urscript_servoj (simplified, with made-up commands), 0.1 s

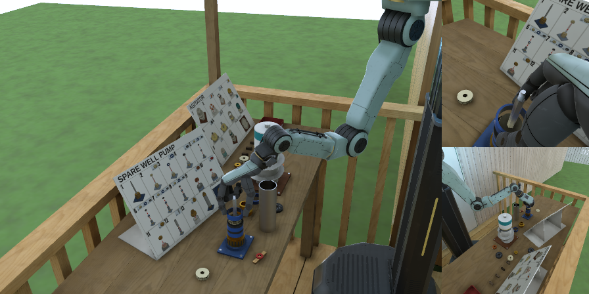R joints -47 20 95 -10 -74 49, 537 484 147, -4 39 -92, 100 9 0, 30, tips 21 22 149, 20 88 150, 8 54 76, -13 52 67. Torso joints 695. Base. Camera 261 1517 994, 25 -83 -50, -96 -26 -4
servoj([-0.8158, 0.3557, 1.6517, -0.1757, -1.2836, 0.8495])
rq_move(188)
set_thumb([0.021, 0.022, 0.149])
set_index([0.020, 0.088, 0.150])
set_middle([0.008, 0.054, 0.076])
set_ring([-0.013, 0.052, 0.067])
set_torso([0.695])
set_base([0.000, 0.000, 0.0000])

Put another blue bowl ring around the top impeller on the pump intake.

servoj([-0.8141, 0.3473, 1.6328, -0.1763, -1.2576, 0.8530])
rq_move(223)
set_thumb([0.022, 0.035, 0.146])
set_index([0.021, 0.076, 0.148])
set_middle([0.008, 0.053, 0.077])
set_ring([-0.013, 0.051, 0.068])
